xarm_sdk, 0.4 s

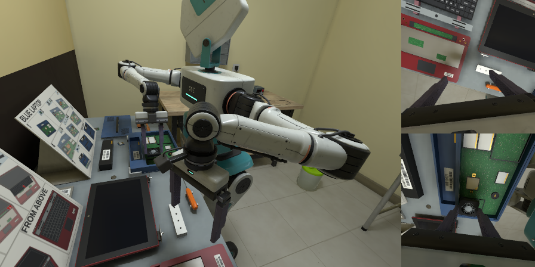R 319 4 69, 6 31 -95, -98 20 0, 55. L 347 412 117, 0 0 -100, 28 -96 0, 128. Base. Camera 526 684 512, -49 -75 -45, -86 50 9
right.set_servo_cartesian([318.9, 3.6, 68.6, -179.9, 18.6, -101.2])
right.set_gripper_position(364)
left.set_servo_cartesian([346.9, 412.1, 116.9, -179.7, 0.1, 16.4])
left.set_gripper_position(850)
base.move(0.0, 0.0, 0.0)

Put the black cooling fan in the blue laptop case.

right.set_servo_cartesian([321.1, 23.8, 56.6, -179.8, 19.1, -99.7])
right.set_gripper_position(298)
left.set_servo_cartesian([346.9, 412.0, 117.0, -179.8, 0.1, 16.4])
base.move(-0.1, 0.0, 0.0)
